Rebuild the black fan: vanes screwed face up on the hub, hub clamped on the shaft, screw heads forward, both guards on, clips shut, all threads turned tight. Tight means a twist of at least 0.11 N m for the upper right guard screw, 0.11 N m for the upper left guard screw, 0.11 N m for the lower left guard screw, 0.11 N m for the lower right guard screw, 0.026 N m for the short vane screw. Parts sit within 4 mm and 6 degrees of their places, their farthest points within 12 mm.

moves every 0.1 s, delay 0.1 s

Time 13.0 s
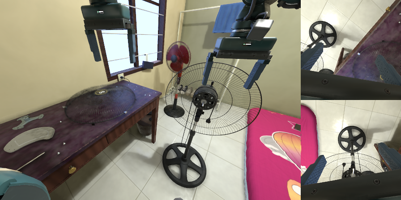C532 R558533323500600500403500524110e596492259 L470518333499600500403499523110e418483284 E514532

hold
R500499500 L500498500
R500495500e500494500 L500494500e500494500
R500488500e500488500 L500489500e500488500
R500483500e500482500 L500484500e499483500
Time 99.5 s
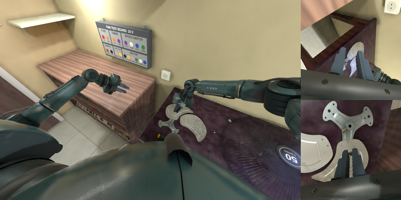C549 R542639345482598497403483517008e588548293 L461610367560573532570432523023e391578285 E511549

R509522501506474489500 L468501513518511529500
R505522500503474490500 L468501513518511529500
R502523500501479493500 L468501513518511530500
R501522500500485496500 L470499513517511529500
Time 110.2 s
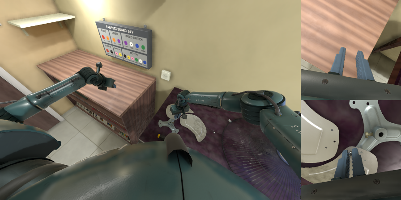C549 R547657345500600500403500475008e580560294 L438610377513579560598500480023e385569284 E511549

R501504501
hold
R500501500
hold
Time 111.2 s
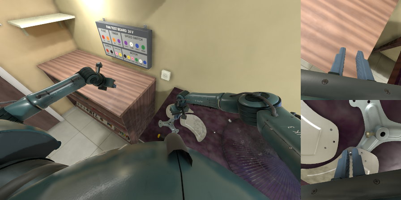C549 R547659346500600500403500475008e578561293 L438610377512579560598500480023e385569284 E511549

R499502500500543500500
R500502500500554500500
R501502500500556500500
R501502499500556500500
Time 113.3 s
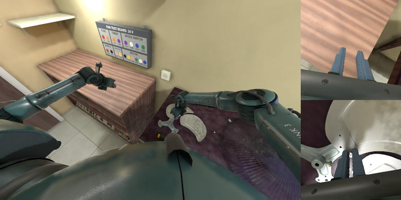C549 R546660346500600500583500555008e577560295 L438610377512579560598500480023e385569284 E511549

R500501500500554500500
R501501500499554500500
R501501500499554500500
R500501499500554500500
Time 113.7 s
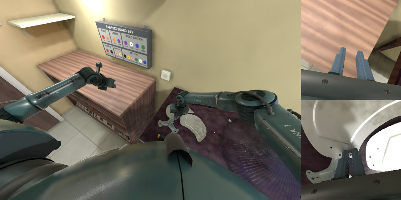C549 R546660346500600500598500480008e577560295 L438610377513579560598500480023e385569284 E511549

R500501499500554500500
R500501499500554500500
R500501500499554500500e500503499
R500501500499554500500
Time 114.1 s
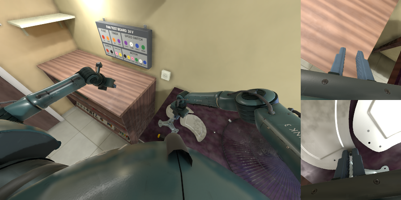C549 R546660346500600500555500416008e577559295 L438610377513579560598500480023e385569284 E511549

R501501500500554500500
R501501500500554500500
R501501499499554500500
R500500499499551500500
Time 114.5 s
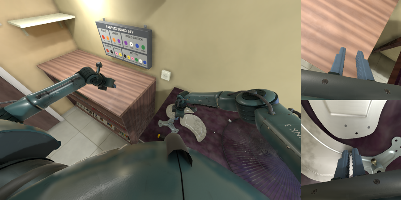C549 R547660346500600500480500402008e577559295 L438610377513579560598500480023e385569284 E511549

R500500500500533500500
R499500500500512500500
R499500500500502500500
hold
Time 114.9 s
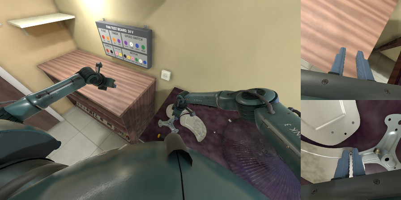C549 R547660346500600500444500417008e576559295 L438610377512579560598500480023e385569284 E511549

hold
R500498500
R500497500
R501497501
hold
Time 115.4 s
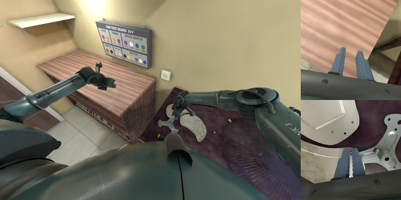C549 R546659346500600500444500417008e577558295 L438610376512579560598500480023e385569284 E511549

hold
hold
R500499500500478500500
R500499500500455500500
R500500500500445500500
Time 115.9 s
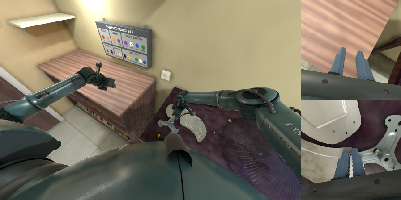C549 R547659346500600500454500411008e577558295 L438610376512579560598500480023e385569284 E511549

R500500500500445500500
R500500500500445500500
R500500500500446500500
R500500500500445501500
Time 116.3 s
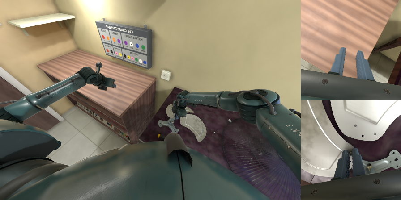C549 R547659346500600500531500405008e577560294 L438610376512579560598500480023e385569284 E511549

R500499500500445501500
R500499500500445500500
R499499500501445500500
R499500500501445500500
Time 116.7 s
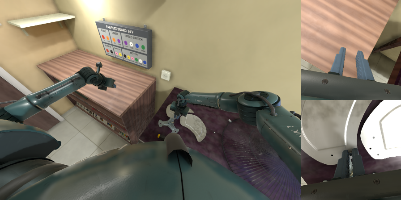C549 R547659346500600500585500448008e578561294 L438610376512579560598500480023e385569284 E511549

R500500500500445500500
R500500500500445500500
R499499500500445501500
R499499500500445500500
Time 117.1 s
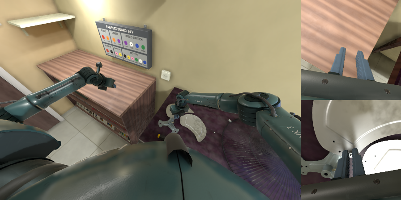C549 R547659346501600500594499534008e578562293 L438610376512579560598500480023e385569284 E511549

R500500500500445500500
R500500500500444500500e499498501
R500499499500445500500
R499499500500445500500
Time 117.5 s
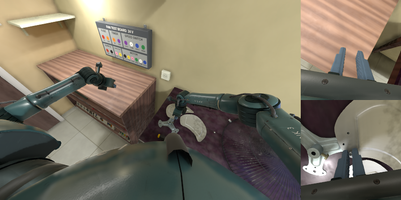C549 R547659346500600500540500591008e579562293 L438610376512579560598500480023e385569284 E511549

R500500499500448500500
R500500500500467500500
hold
hold
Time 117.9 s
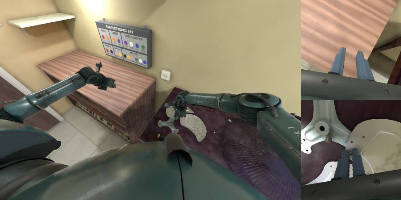C549 R546659346500600500474500597008e579562293 L438610376513579560598500480023e385568284 E511549

hold
R500500500500522500500
R500501500500545500500
R500501500500555501500
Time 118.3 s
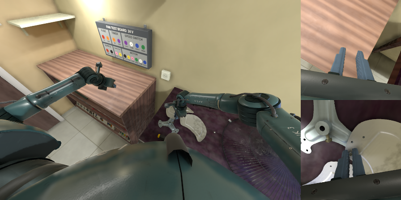C549 R546659346501600500476500597008e579562293 L438610376512579560598500480023e385568284 E511549

R500501500500555501500
R501500500499556500500
R500500500499552500500
R500499501500534500500
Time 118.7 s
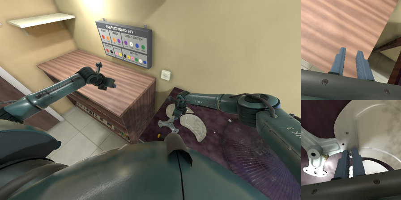C549 R546660346500600500560500580008e578562293 L438610377512579560598500480023e385568284 E511549

hold
R500499500
hold
R500500500500504500500
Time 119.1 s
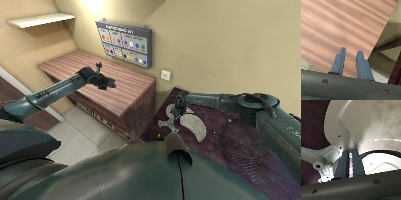C549 R546659346500600500581500559008e578562293 L438610376512579560598500480023e385568284 E511549

R500501501500522500500e497497502
R500501501500542500500
R500501500500553500500
R500501499499555500500
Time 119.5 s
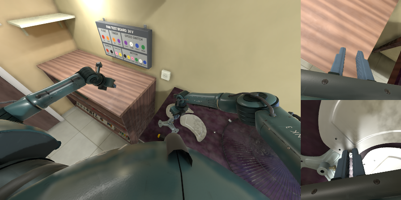C549 R546659347500600500595500532008e578561294 L438610376513579560598500480023e385568284 E511549

R500501499499555500500
R500501499499555500500
R500501499500555500500
R501501499500555500500
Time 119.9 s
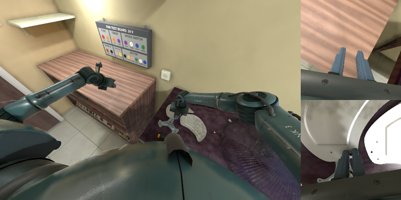C549 R546659346500600500589500454008e577561294 L438610377513579560598500480023e385568284 E511549

R501501499499555500500
R501501500499554500500
R501501500500555499500
R501501500500555499500
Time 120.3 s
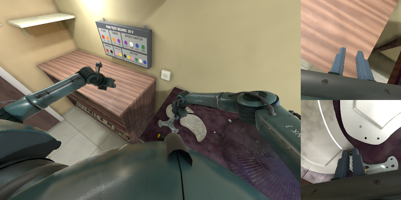C549 R546660346500600500538500408008e577561294 L438610377513579560598500480023e385568284 E511549

R500501500500555500500
R499501500500551500500e496496502
R499501500500533500500
hold
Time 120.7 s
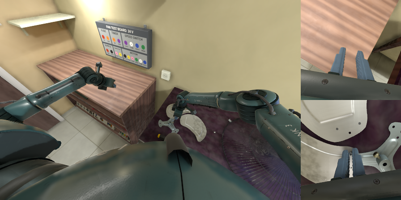C549 R547660346500600500461500408008e577559295 L438610377512579560598500480023e385568284 E511549

hold
R500501500500500500500
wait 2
R500498500
R500496499
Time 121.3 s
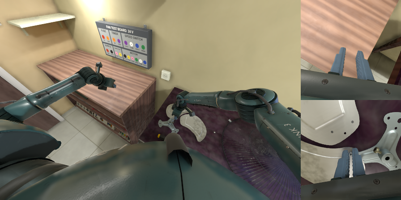C549 R546660346501600500443500418008e576559295 L438610377512579560598500480023e385568284 E511549

hold
hold
R500499501
hold
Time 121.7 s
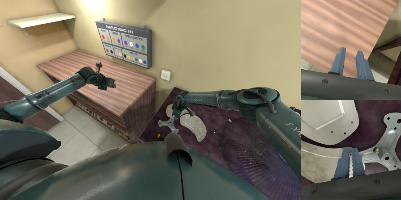C549 R546659346501600500443501418008e577558295 L438610376513579560598500480023e385568284 E511549

hold
hold
R500501500
R500502500500500501510
R500501500500500501505
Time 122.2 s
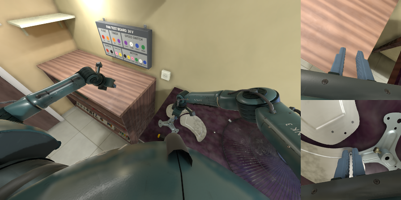C549 R547659346501600500443501418008e577558295 L438610376513579560598500480023e385568284 E511549

hold
hold
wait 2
R500488499500500500511 L513502493504504495500
R500475498500498500500 L528505485509508490500
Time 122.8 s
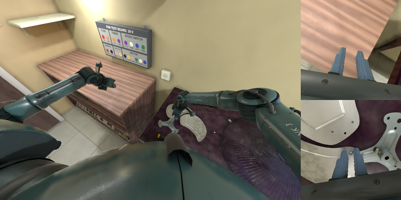C549 R546659346500600500443500418013e577559295 L438610377512579560598500480023e385568284 E511549

R500463498501490501500 L542507475514512485500
R500459496502482503500 L552508469517515482500
R501457493505475504500 L558509465519517481500
R501459489507472503500 L558508464519517483500
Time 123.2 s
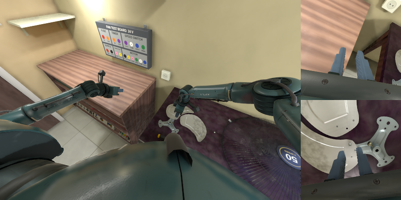C549 R546648345499600501452501412024e584548295 L451612369533565568593488466023e381571276 E511549

R501459488509471502500 L558508462519517486500e517543470
R500459488509471502500 L556508462519516490500e525546469
R500459487509471502500 L556510462519515493500
R500459487509471502500 L556510462517515496500
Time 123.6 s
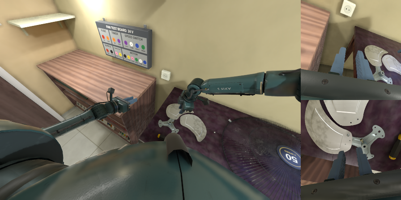C549 R547630341492599511490510401024e597534289 L476616353562535570578481440023e388587264 E511549

R501459487508471502500 L555512462515515500500
R500459487508471502500 L555512461513514504500
R500459486509471502500e523483475 L554513461510514507500
R500458486509471503500e522486474 L554514461508515510500
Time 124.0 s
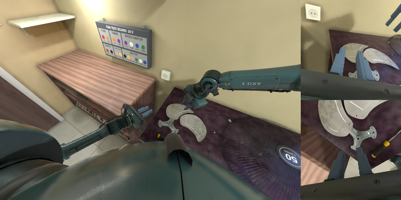C549 R547610335482596519536525410024e608525280 L502621335579516559561498420023e399600258 E511549

R500458486509471503500e520489474 L553516461505515513500
R500459486509471502500 L554516460502515516500e520497545
R500459486509471502500 L553516460499516519500
R500458486509471502500 L552517460496516520500e537482570
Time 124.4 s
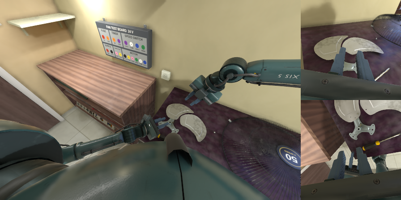C549 R547592329470593522568537437024e617520269 L525627319586527544541514410023e408602269 E511549

R500459486509471502500 L550519460493516522500
R499460486509471502500 L550519459492517522500e564470567
R500467488507476502500 L549518458489518522500e576462560
R500475491505482501500 L547519459488516522500e584456547
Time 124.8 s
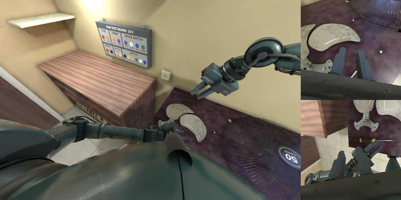C549 R547577323460589520585544470024e622519260 L544634304583551524518516403023e429594297 E511549

R500486495503490501500 L544523462489513518500e585459528
L539528467492510513500e574472506
L530530476495505507500
L521526484
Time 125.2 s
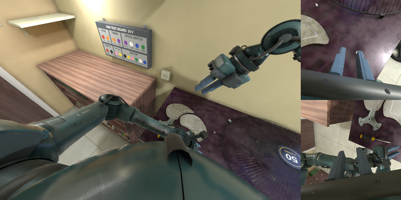C549 R546568320454587516588547493024e623519257 L565646286566575496492502400023e462579309 E511549

L510517491
hold
R500500500
hold
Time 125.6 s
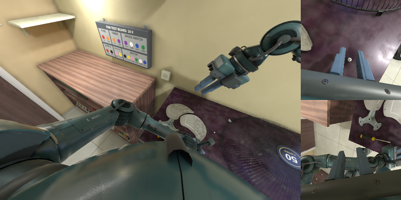C549 R546568320454587516588547493024e624519257 L571653281564577494491500400023e470581304 E511549

hold
L499504498
L498509497
L499512497
L500510499
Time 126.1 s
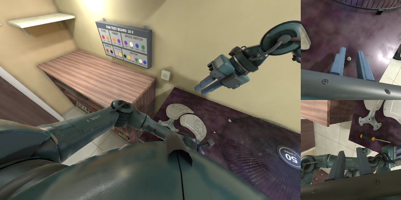C549 R546568320454587516588547492024e624519257 L571655281564577494491500400023e470583303 E511549

L500506500
hold
hold
hold
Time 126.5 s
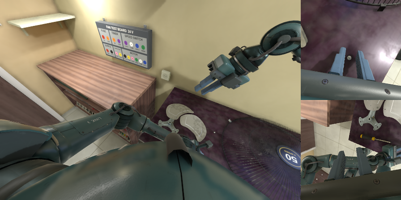C549 R546568320454587516588547492024e624519257 L571658280564576494491500400023e470584302 E511549

L500501500
L500504500
L500505500
L500505500
L500506500
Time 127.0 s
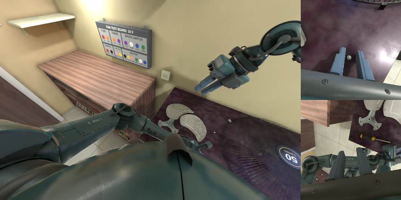C549 R546568320454587516588547492024e624519257 L571659280564576494491500400023e471584302 E511549

L500506500
L500500500
hold
hold
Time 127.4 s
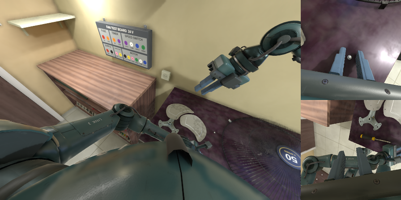C549 R546568320454587516588547492024e623519257 L571660280564576494491500400023e471585301 E511549

hold
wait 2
L500498501501501500500
L499496501
L499496501
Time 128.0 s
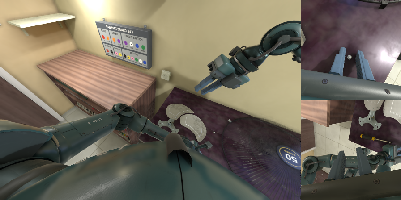C549 R546568320454587516588547492024e624519257 L571659280564577494491500400023e471584302 E511549

hold
hold
hold
L500500500500500500477
hold
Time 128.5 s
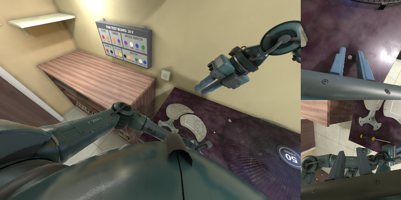C549 R546568320454587516588547492024e624519257 L570658281564577494490501400023e470584302 E511549

hold
hold
hold
hold
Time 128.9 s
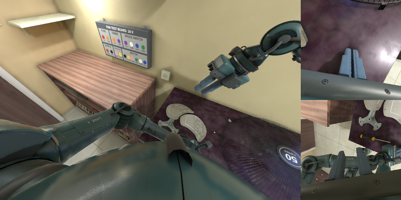C549 R546568320454587516588547492024e624519257 L570658281564577494490501400002e470584302 E511549

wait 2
R498503503503496500500 L500486500
R496506506507492501500 L499473502498498501500
R493509509510487501500 L491469510492491503500
R492510511512484501500 L482473519486482505500
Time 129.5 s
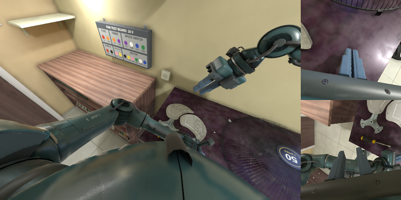C549 R546569321453586517588548500024e624520258 L570653281564577494491500400002e470581305 E511549

R490511512514483501500 L476477527481476506500
R490511512514483501500 L474482529479473507500
R491511512514483501500 L474485529478472507500
R491511512514483501500 L475485528478472506500
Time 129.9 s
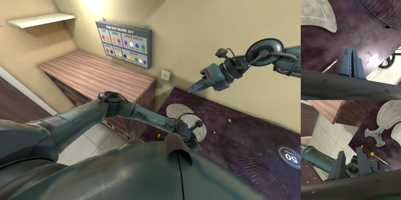C549 R542574326447582521584546529024e623525261 L561643291559580494524476406002e459577311 E511549

R491512512514483501500 L476485527478472504500
R491512511513483501500 L477486527479471503500
R491511511514483502500 L478486526478471502500
R491511511514483502500 L479485526477472500500
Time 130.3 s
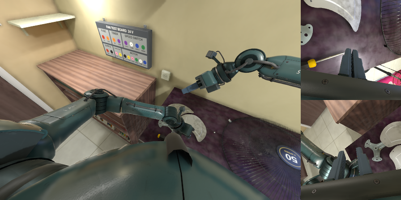C549 R538579331441577523572538558024e622531264 L551636303557582492560452436002e447576313 E511549

R491511511514483501500 L479485525477473498500
R491511511514483501500e494513510 L479485525476474497500
R490511511514483501500 L480485525475474495500
R491512511514483501500 L481485525475475493500
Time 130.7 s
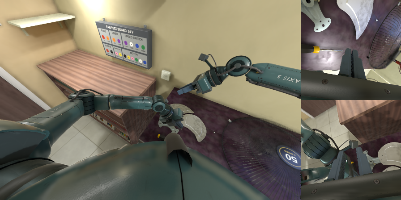C549 R534584336433571522551524583024e620538268 L541629315563576487576436490002e434577312 E511549

R491512510514483501500 L481485524474477492500
R491512510513483501500 L482484524473479491500
R490513512512485501500 L482483524472480490500
R487516513510488501500 L482483523471482489500
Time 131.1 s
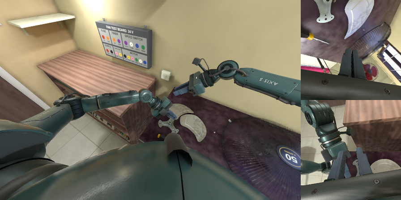C549 R530589341427566517528507596024e616545272 L533622325577562483563434541002e422579308 E511549

R481520511 L483484522470484488500
R476522508502498500500 L483484522469486487500
R478520505 L483483522469488486500
R483515504 L483482522468490486500
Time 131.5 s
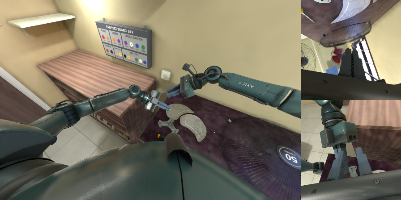C549 R521598345425564515520500598024e610552278 L525615335590539480539452579002e417584302 E511549

R491508502 L483482521468493485500
L483483520468494485500
R500500500 L486486517473495488500e506505498
L490489513480497491500e506505498
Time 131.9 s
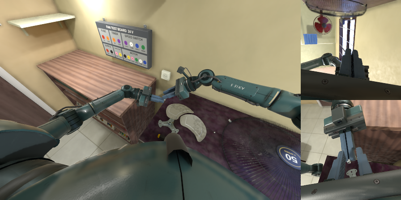C549 R518601346425564515520500598024e606554280 L518608343597509478523488597002e418589298 E511549

L494493508489498495500
hold
L500499500500500499500
hold
